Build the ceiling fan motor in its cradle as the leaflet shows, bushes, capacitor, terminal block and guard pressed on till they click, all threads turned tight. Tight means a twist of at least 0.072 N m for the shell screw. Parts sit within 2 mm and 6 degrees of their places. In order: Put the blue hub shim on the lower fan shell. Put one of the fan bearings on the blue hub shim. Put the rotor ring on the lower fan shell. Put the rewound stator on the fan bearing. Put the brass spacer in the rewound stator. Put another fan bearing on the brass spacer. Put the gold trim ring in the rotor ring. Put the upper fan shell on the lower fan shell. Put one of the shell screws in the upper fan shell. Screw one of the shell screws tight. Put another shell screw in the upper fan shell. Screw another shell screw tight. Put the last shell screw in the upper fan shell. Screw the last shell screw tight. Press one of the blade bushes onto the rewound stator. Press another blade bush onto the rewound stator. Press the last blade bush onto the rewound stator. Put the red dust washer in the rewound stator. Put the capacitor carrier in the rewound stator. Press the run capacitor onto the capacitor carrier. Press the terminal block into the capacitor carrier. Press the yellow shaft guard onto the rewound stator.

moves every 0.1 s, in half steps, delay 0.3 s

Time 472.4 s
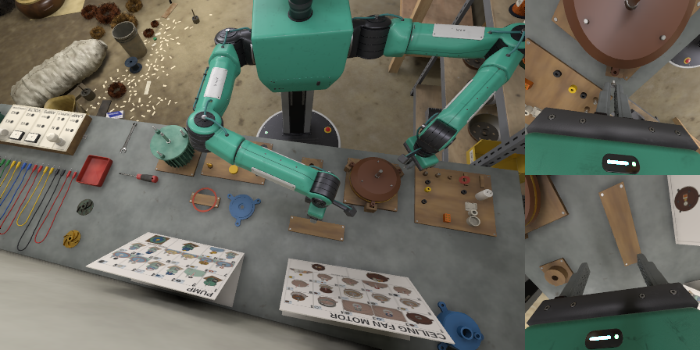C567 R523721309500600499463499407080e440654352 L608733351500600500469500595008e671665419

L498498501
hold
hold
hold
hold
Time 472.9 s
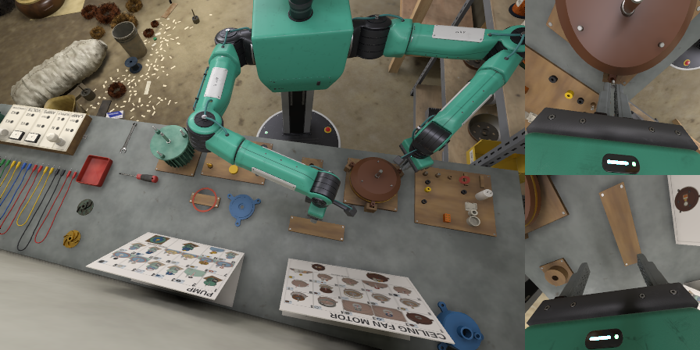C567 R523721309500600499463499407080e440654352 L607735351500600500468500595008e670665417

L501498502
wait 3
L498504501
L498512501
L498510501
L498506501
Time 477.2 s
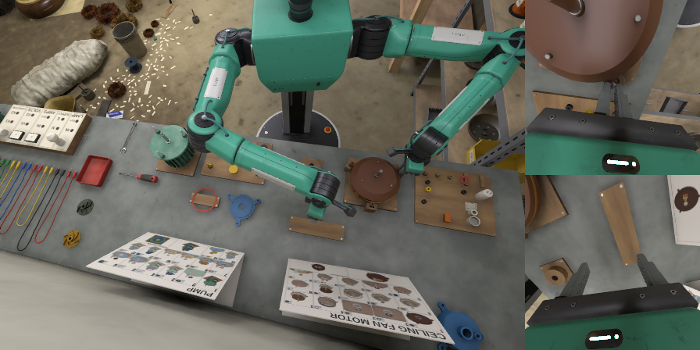C567 R523721309500600499463499407080e440654352 L608741349499600500530501595008e670667416

L497498508501392502500
L497498508500392500500e499496498
L497498508500392500500
L494498507500392500500
L494500507500406500495
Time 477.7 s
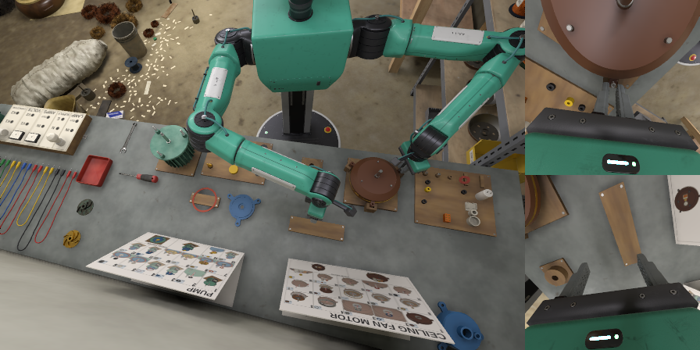C567 R523721309500600499463499407080e440654352 L608741351499600500466500594012e670667417

L496498502500484500500
L502498499500564500500e498494496
L503498497500602500500
L502498495499608498497
L500498496498610501500
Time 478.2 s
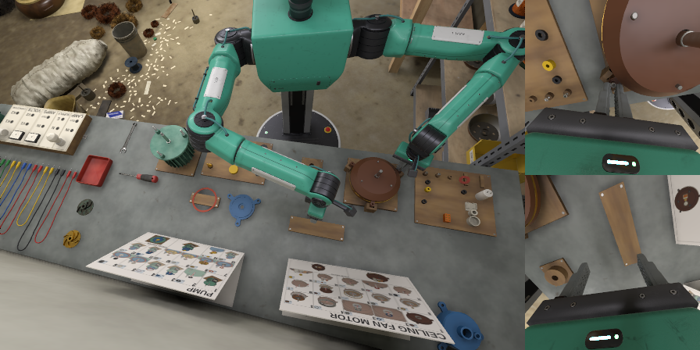C567 R523721309500600499463499407080e440654352 L607741351499600500421500562009e670667417

L498498496498608501500e498492494
L498498494499608498500
L497498497499594498504
L498498501500518500500
L500498506500436500500
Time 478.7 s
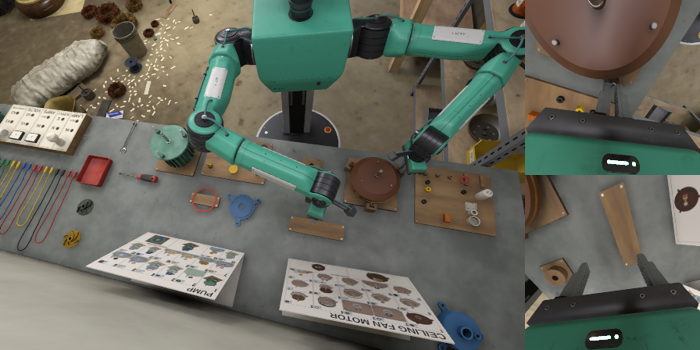C567 R523721309500600499463499407080e440654352 L608741349500600500521500598008e670666416

L499496509500398500500
L497496508500392500500e500498500
L497498508500392500500
L494498507500392500500
L494498507500392500500
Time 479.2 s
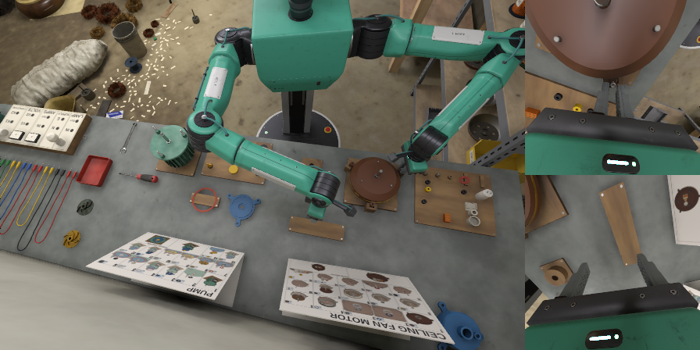C567 R523721309500600499463499407080e440654352 L608741350500600500476500597012e670667416

L494498507500406500495e498496496
L497498503500482500500e498494494
L502496499500564500500
L503496497500602500497
L502496495498608501500
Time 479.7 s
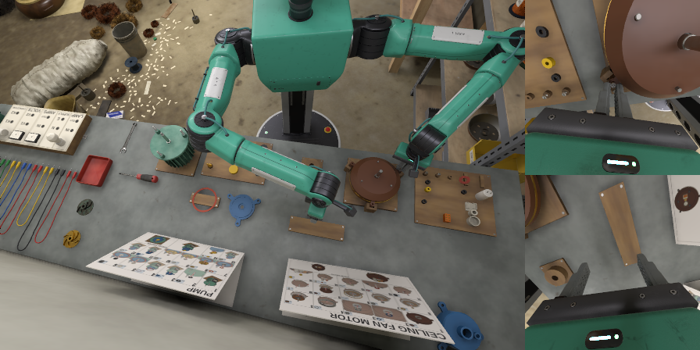C567 R523721309500600499463499407080e440654352 L607741351499600500414500551009e670667417

L500496496498610501500e498494494
L498496496497608499500
L498496494499608498500
L497496497500592500504
L498496501500518500500
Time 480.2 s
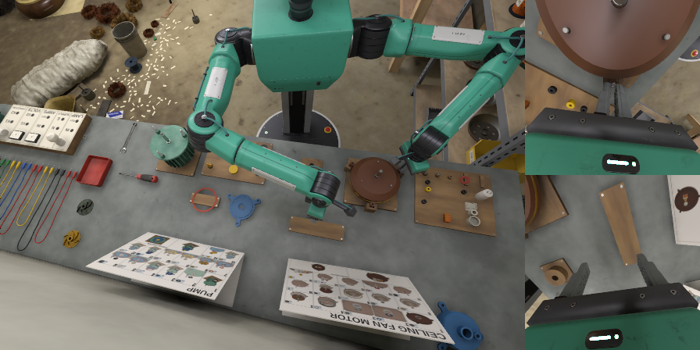C567 R523721309500600499463499407080e440654352 L608741350499600500501500600008e670666416

L499498507500436500500e500496500
L499498509500398500500
L499498507500400500500
L498498505500438500500
L499498503500478500500
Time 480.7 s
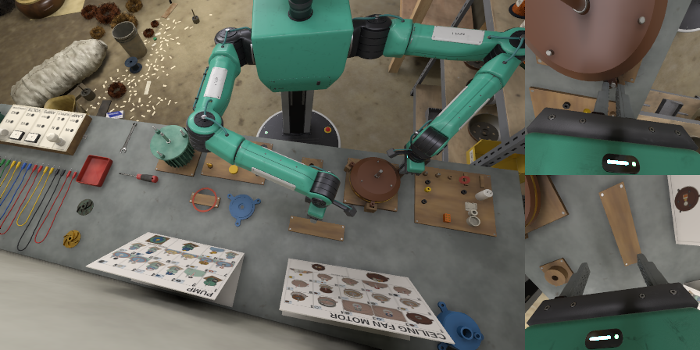C567 R523721309500600499463499407080e440654352 L608741350499600500496500600012e670666416

hold
hold
L496498506500454500500
L494498507500408500500e499496498
L494498507500394500500e498494496
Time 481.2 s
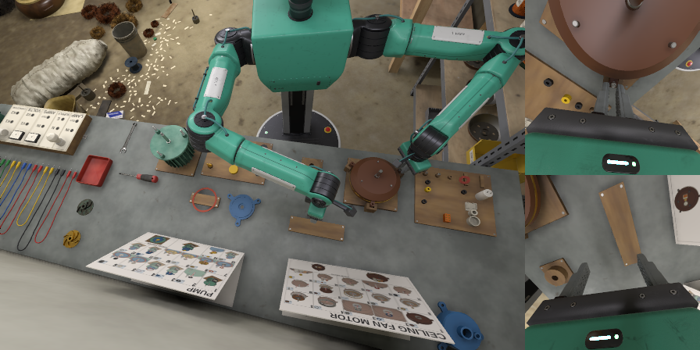C567 R523721309500600499463499407080e440654352 L608741350499600500468500595012e670667417

L493498505500408500495
L497498503500484500500
L502498499499564498500
L503498497499602498500
L501498497500608500500e497494493
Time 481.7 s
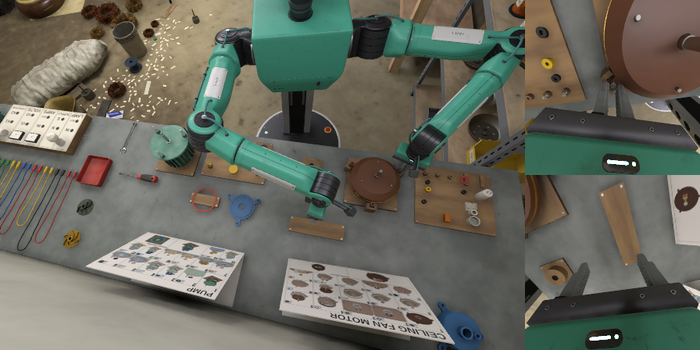C567 R523721309500600499463499407080e440654352 L607741351499600500417499555012e670667417

L500498496500608500500
L500498496497608499500
L498498496497608499497
L497498497500594500504
L498498501500516500500e498494494
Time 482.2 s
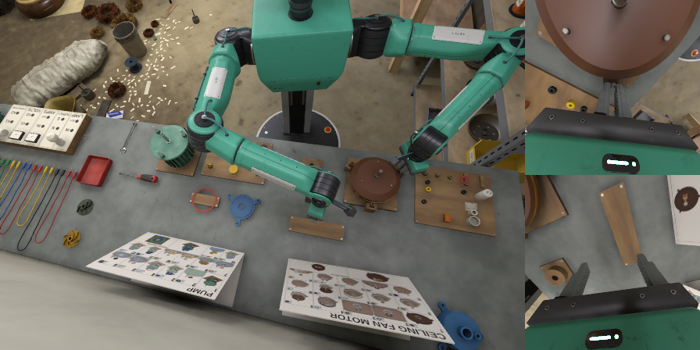C567 R523721309500600499463499407080e440654352 L608741350499600500501500600008e670667416

L500496504500436500500
L499496509500400500500
L498498510500392500500
L497498508500392500500e499498498
L496498506500392500500
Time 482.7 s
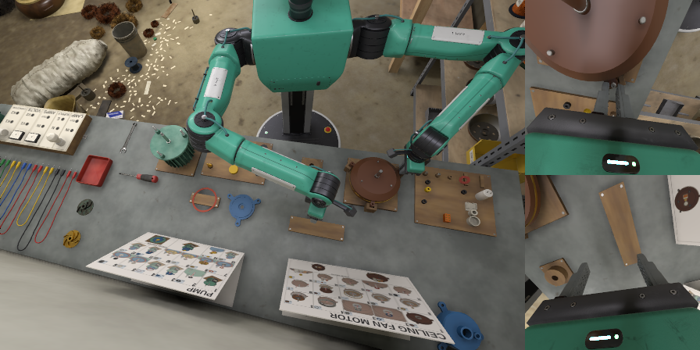C567 R523721309500600499463499407080e440654352 L608741350499600500496500600012e670667416

L494498507500392500500
L494498507500406500495
L497498503500482500500e498496496
L502498499500564500500
L503498497500602500497
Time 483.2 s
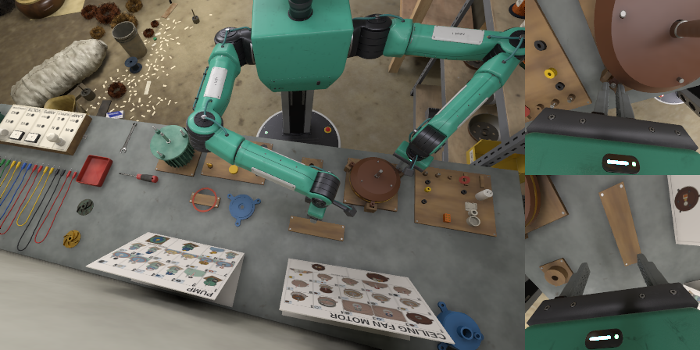C567 R523721309500600499463499407080e440654352 L607741351500600499415500552009e671667417

L500498496500608500500
L500498496500608500500e496494491
L498498496500608500500
L498498494499608498500
L497496497497594499504
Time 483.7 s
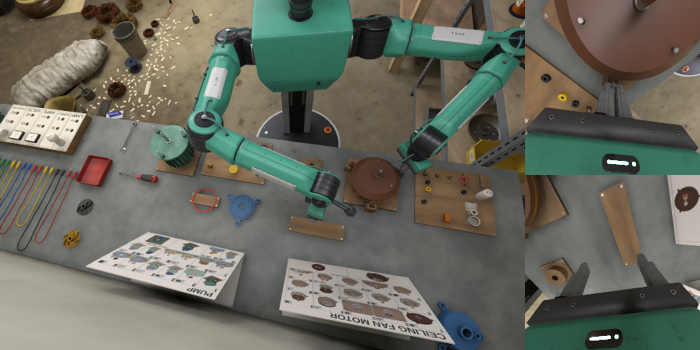C567 R523721309500600499463499407080e440654352 L608741350499600500481500598008e670667416

L498498501498518501500
L499498507500436500500e499494498
L499498509500398500500
L497496508500392500500
L497498508500392500500
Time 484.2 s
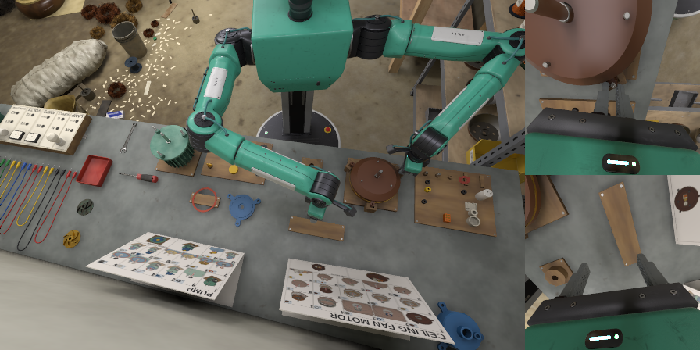C567 R523721309500600499463499407080e440654352 L608741350500600500516500599012e670666416

L496498506500392500500e499498498
L494498507500392500500
L494496507500408500495
L497498503500484500500
L502498499500564500500
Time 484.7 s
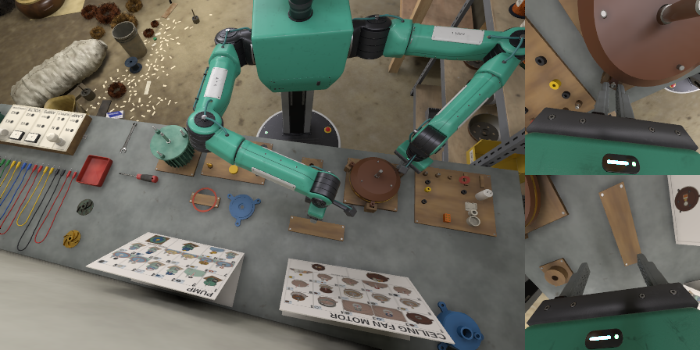C567 R523721309500600499463499407080e440654352 L607741351500600500424500565012e670667416

L503498497500600500500e498496494
L503498497500608500497
L500498496500608500500
L500498496500608500500e496496491
L498498494498608501500
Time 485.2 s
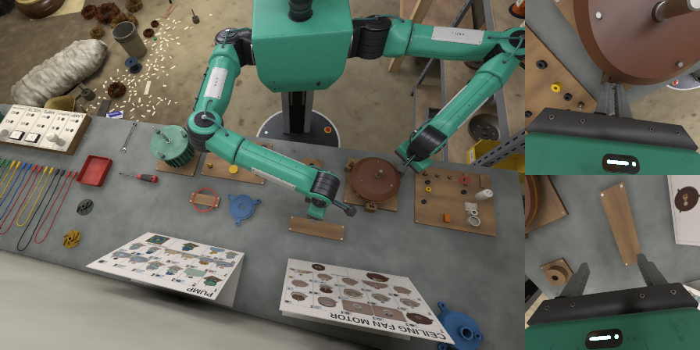C567 R523721309500600499463499407080e440654352 L608741351500600500461500592008e670667416

L498498496497594499504
L498498501499518498500
L500498504502436499500e498496494
L499498507500400500500
L499496509500400500500
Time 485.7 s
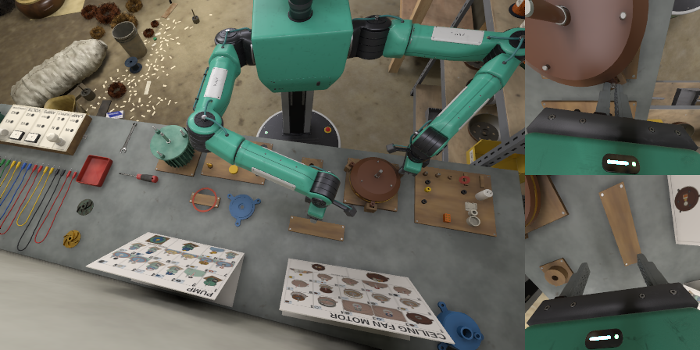C567 R523721309500600499463499407080e440654352 L608741349500600500533500594012e670667416

L499498507500436500500
L497498503
L496498502500496500500
hold
hold
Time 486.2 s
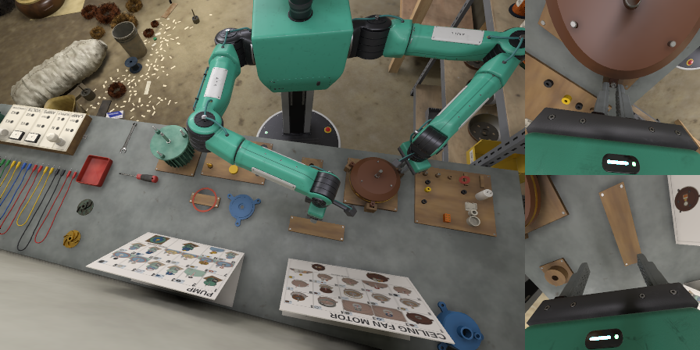C567 R523721309500600499463499407080e440654352 L608741350500600500469500595012e670667416

L498498505500456500500
L497498508500410500500e500496500
L495498509500392500500
L493496505500408500495
L499498503499482498500
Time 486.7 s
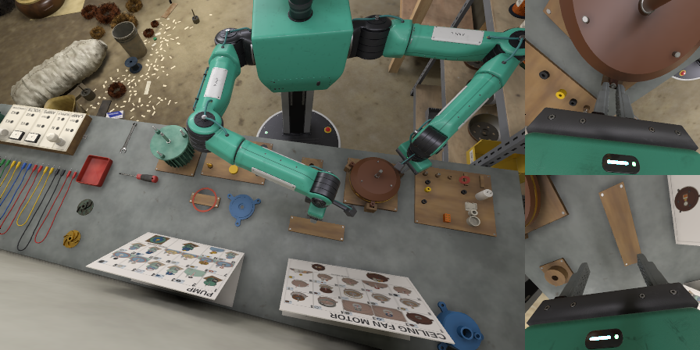C567 R523721309500600499463499407080e440654352 L608741351499600500439499579012e670667417

L502498499499564498500
L503498497500602500500e498494494
L503498497500608500500
L500498496500608500497
L500498496500608500500
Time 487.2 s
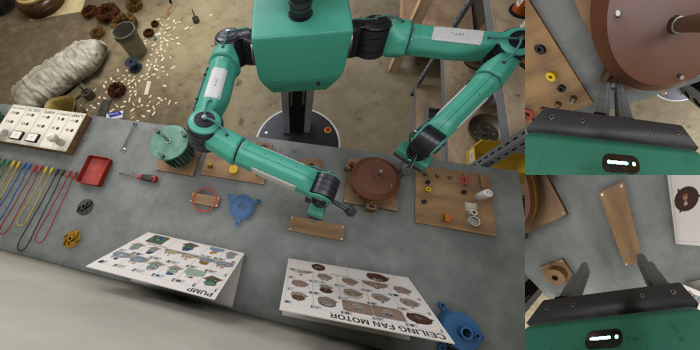C567 R523721309500600499463499407080e440654352 L608741351499600500444500583009e670667417

L498498496498608501500e497494493
L497498497497594499504
L498498501499518498500
L500498506500436500500
L499498509500398500500
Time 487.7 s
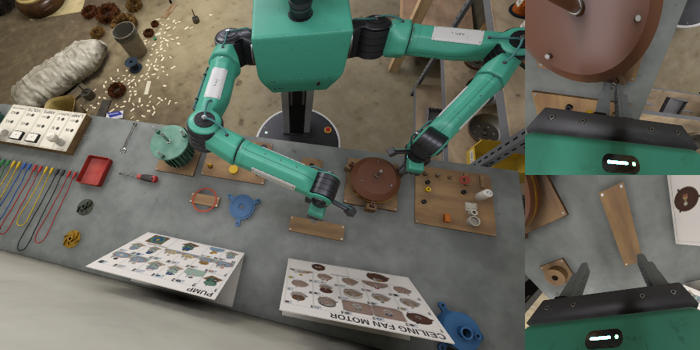C567 R523721309500600499463499407080e440654352 L608741349499600500530501595008e670666416

L498498510500392500500e501498502
L497496508500392500500e499494498
L494496507500392500500
L494498507500390500500
L494500507500406500495
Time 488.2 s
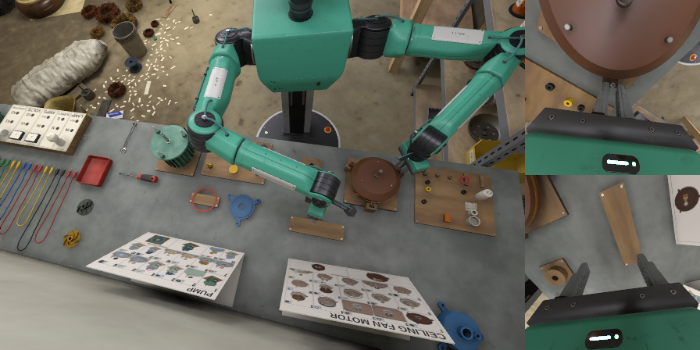C567 R523721309500600499463499407080e440654352 L608741351500600500457500590012e670666417

L496498502500484500500
L502498499500564500500e498494496
L503498497500602500497
L502498495500608500500
L500498496498608501500
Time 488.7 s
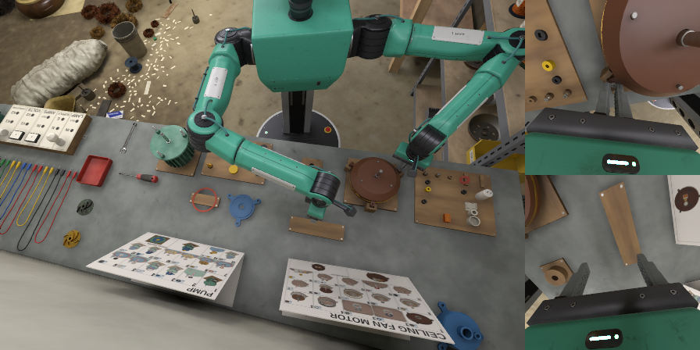C567 R523721309500600499463499407080e440654352 L608741351499600500428500569009e670667417

L498498496498608501500e498498494
L498496494499608498500
L497496497499592498504
L498496501500518500500
L499498507500436500500e499494498
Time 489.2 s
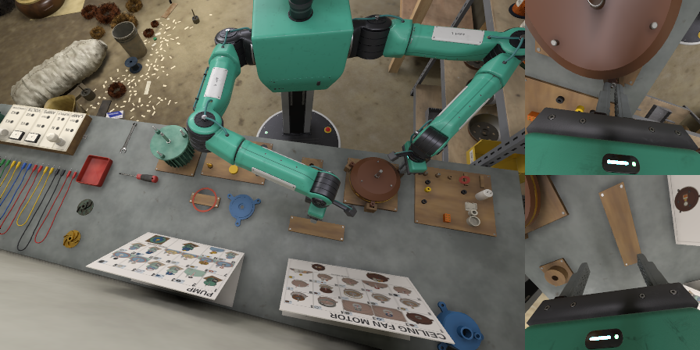C567 R523721309500600499463499407080e440654352 L608741350500600500521500598008e670667416

L499498509500398500500
L497498508500392500500
L497498508500392500500
L497498508500392500500e501498502
L494498507500392500500
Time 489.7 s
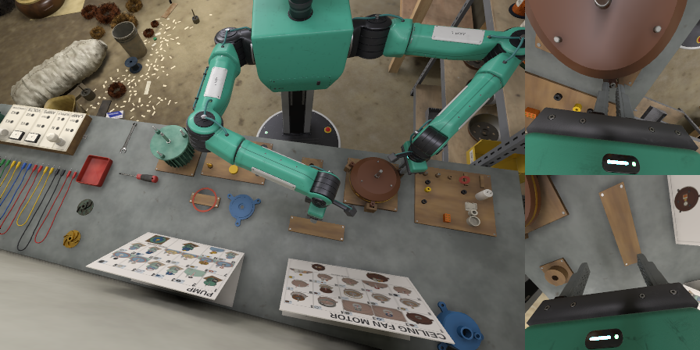C567 R523721309500600499463499407080e440654352 L608741350500600500475500597012e670667416

L493496505500408500495
L497498503500484500500
L502498499500564500500
L503498497499602498500e497496493
L503498497497608499497
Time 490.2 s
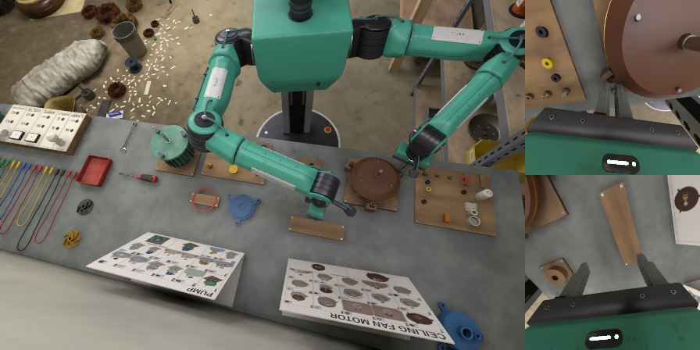C567 R523721309500600499463499407080e440654352 L607741351499600500414499551009e670667417

L500498496500608500500
L500498496500608500500e496496491
L498498496500608500500
L498498496500594500504
L498498501500518500500
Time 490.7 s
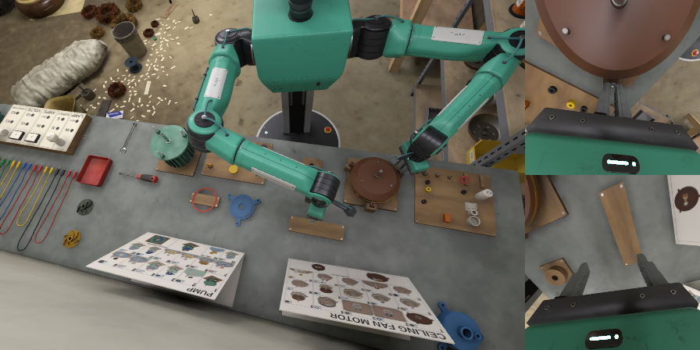C567 R523721309500600499463499407080e440654352 L608741350500600500491500600008e670667416

L500498506499436498500e499494498
L499498509499398498500
L497496508500400500500
L496498506500436500500
hold
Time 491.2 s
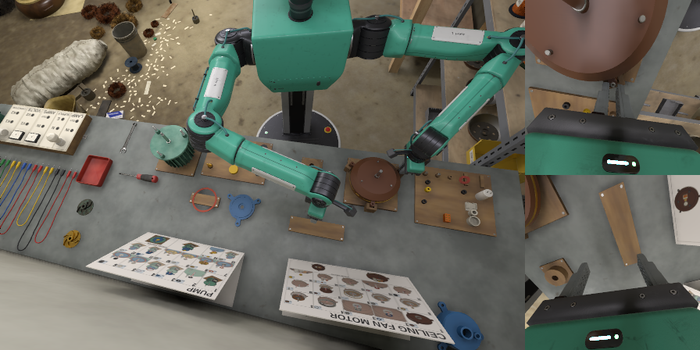C567 R523721309500600499463499407080e440654352 L608741350500600500496500600012e670666416

L499498503500496500500
hold
L499498503500494500500
L497498503500456500500
L496498506500414500500
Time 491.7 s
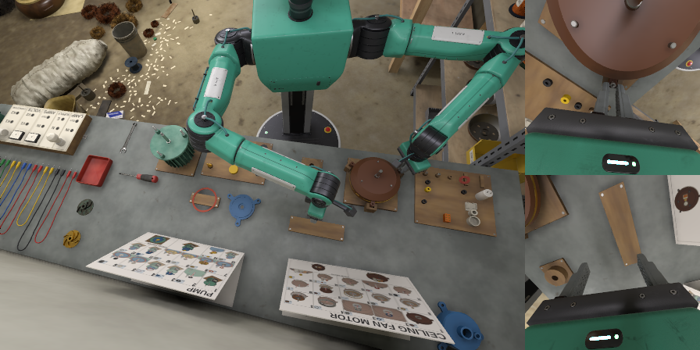C567 R523721309500600499463499407080e440654352 L608741351500600500468500595012e670667416

L494498507500396500500e499498498
L493498505500408500495e498494494
L496496502499482498500
L502498499499562498500
L503498497498602501500
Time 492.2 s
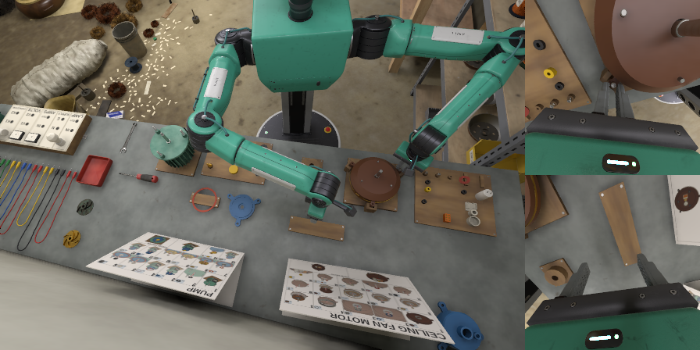C567 R523721309500600499463499407080e440654352 L607741351499600500415499552009e670667417

L503498497498608501497e499496498
L500496496500608500500
L500496496499608498500
L498496494499610498500
L497496497500594500504
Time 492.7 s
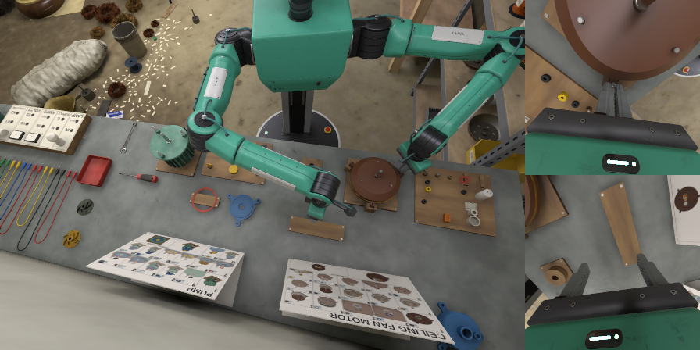C567 R523721309500600499463499407080e440654352 L608741350499600500480500598008e670666416

L498496501500518500500e498494494
L499496507500436500500
L499498509500398500500
L499500509500392500500
L497498508500390500500e500498500
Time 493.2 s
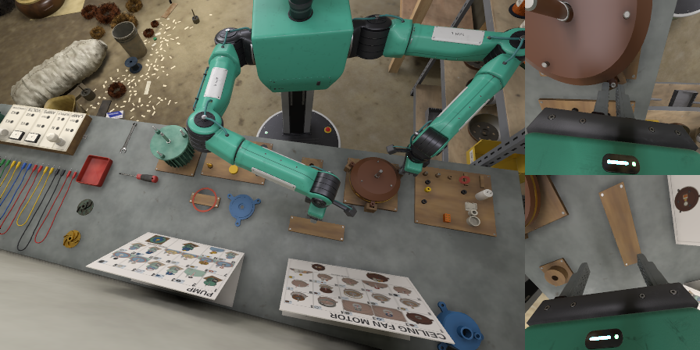C567 R523721309500600499463499407080e440654352 L608741349500600500526500597012e670666415

L494498507500392500500
L493496505500392500500
L494498507500406500495
L497498503500482500500e498496496
L502498499500564500500
